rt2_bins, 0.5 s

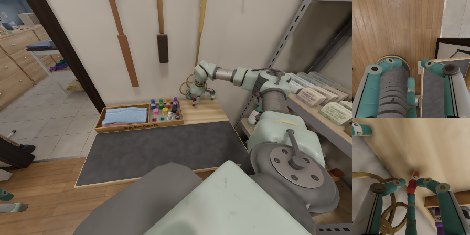R 538 -521 63, 27 -15 -95, -1 99 -15, 28, tips 0 -22 147, 19 11 147, -19 11 146. L 390 301 145, 18 1 -98, 98 1 18, 48, tips 0 32 147, 27 -16 147, -28 -16 147. Base. Head -36 46. Camera 90 -48 545, 56 -40 -72, -58 -81 0

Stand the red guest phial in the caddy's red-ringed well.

0 128 128 128 128 128 128 227 128 134 128 123 125 128 133 125 128 128 128 128 128 128 128 169 128 128 128 128 128 128 128 128 128 128 128 128 128 128
